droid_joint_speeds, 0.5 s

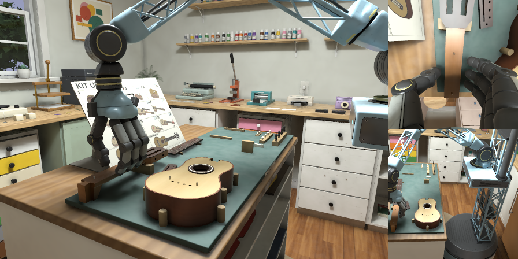R joints -10 54 39 84 -36 57 -122, 673 427 80, -4 -1 -100, -100 0 4, 54, tips 0 -40 176, 30 38 178, 0 37 178, -30 38 178. Torso joints 542. Base. Camera 197 908 307, 46 -86 -22, -88 -47 1

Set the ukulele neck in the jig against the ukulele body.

[-0.01, 0.04, -0.02, 0.00, -0.02, -0.04, 0.01, 0.64, 0.000, 0.000, 0.000, 0.000, 0.000, 0.000, 0.000, 0.000, 0.000, 0.000, 0.000, 0.000, 0.000, 0.000, 0.000, 0.000]
